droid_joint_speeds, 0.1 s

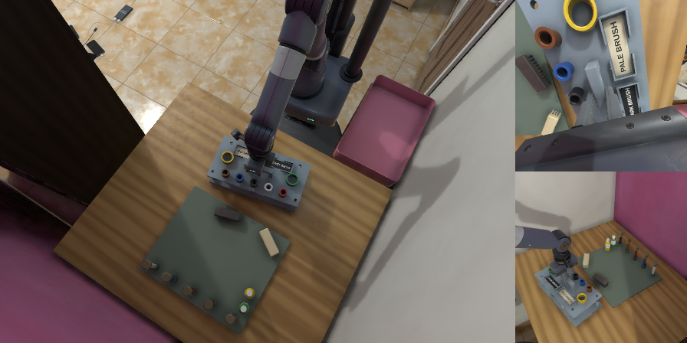R joints -2 29 94 0 57 -95, 480 15 129, 1 1 -100, -99 -11 -1, 18. Torso joints 472. Base. Camera 824 168 1116, -31 -14 -94, -44 90 1

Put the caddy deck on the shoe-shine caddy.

[0.00, 0.05, 0.06, 0.00, -0.10, 0.00, 1.00, 0.000, 0.000, 0.000, 0.00]
